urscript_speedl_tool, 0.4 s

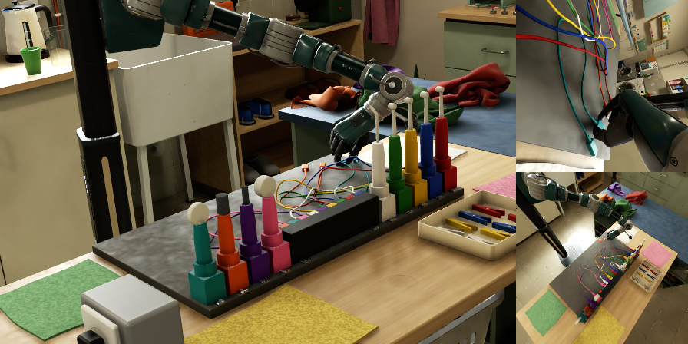R 157 676 1904, -26 89 37, -87 -4 -50, 6, tips 15 31 124, 16 61 126, 6 43 74, -9 40 66, -21 39 59. Base. Camera 710, -3 34 94, 100 8 0

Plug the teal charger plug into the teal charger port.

speedl(in_tool([0.000, 0.000, 0.000, 0.00, 0.00, 0.00]), a=5)
rq_move(255)
set_thumb([0.006, 0.054, -0.022])
set_index([0.009, -0.053, -0.024])
set_middle([0.000, 0.000, -0.006])
set_ring([0.000, 0.000, -0.006])
set_little([-0.001, 0.000, -0.005])
set_base([0.000, 0.000, 0.000])
